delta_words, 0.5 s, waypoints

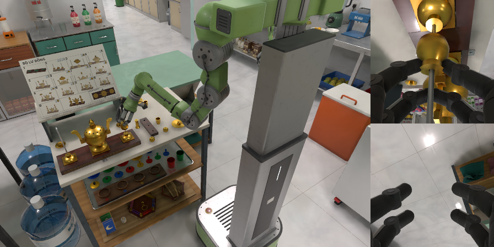R 488 668 1460, -3 97 24, -99 0 -13, 45, tips 18 -31 147, 18 31 147, -18 30 147, -18 -31 147. L -353 755 1016, -55 82 -16, 32 3 -95, 18, tips 19 16 146, 18 -18 147, -18 -6 141, -18 5 141. Base. Camera 901, -2 61 79, 100 3 0

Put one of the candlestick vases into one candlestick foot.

R right 0 open 1t500500500i500500500m500500500r500500500 L right 1 down 30 away 1 tipaway 0 close 15t500480491i500531485m500513492r500487493 B500500500
